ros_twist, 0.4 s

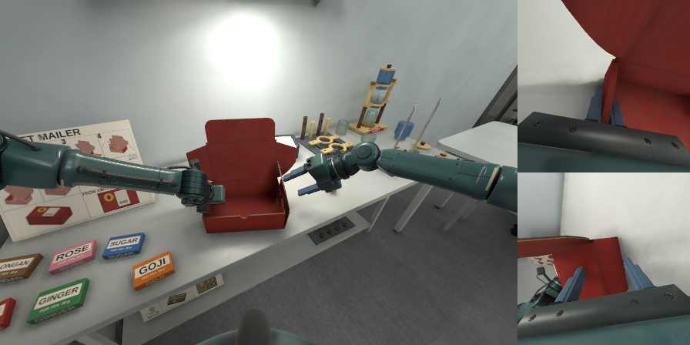R 554 -120 96, 23 74 -63, 2 -65 -76, 69. L 554 144 28, 56 2 -83, 5 -100 1, 9. Base. Camera 116 -2 474, 80 -1 -60, -2 -100 0

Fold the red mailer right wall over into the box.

right_twist: {linear: {x: -0.007, y: 0.101, z: -0.034}, angular: {x: -0.30, y: -0.19, z: -0.20}}
right_gripper: {position: 0.062}
left_twist: {linear: {x: 0.000, y: 0.000, z: 0.000}, angular: {x: 0.00, y: 0.00, z: 0.00}}
left_gripper: {position: 0.000}
cmd_vel: {linear: {x: 0.000, y: 0.000}, angular: {z: 0.000}}
